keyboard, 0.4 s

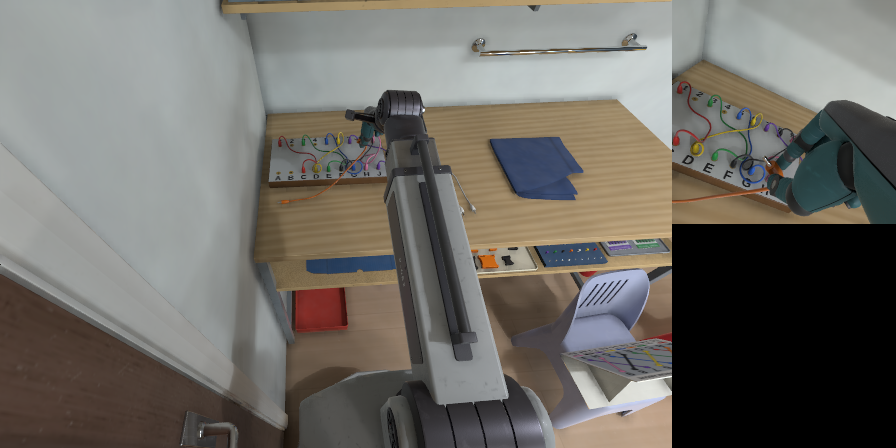R 71 538 675, -23 97 10, 7 -8 99, 0, tips 15 41 122, 16 63 122, 7 33 74, -8 30 66, -17 31 59. Base. Head -5 53. Camera 1606, 0 80 60, 100 0 0

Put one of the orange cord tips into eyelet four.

> d29 f66 s1 k4 q5 l14
